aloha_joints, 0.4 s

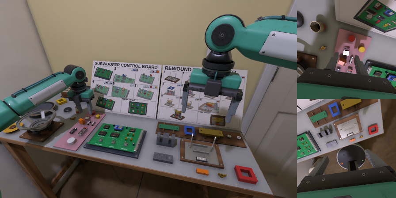R joints 116 17 -87 95 116 -98 80, 502 9 246, 0 0 -100, 0 -100 0, 110. L joints 72 73 -59 88 84 -103 28, 560 571 62, 0 0 -100, 26 -96 0, 47. Torso joints 463. Base. Camera 139 37 479, 80 33 -50, 38 -92 0
[1.251, 1.278, -1.029, 1.533, 1.466, -1.795, 0.484, 0.43, 2.032, 0.302, -1.524, 1.658, 2.028, -1.708, 1.399, 1.00, 0.463, 0.000, 0.000, 0.000]

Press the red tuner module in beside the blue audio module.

[1.234, 1.280, -1.032, 1.532, 1.466, -1.775, 0.496, 0.43, 2.032, 0.302, -1.524, 1.658, 2.028, -1.709, 1.399, 1.00, 0.463, 0.000, 0.000, 0.000]
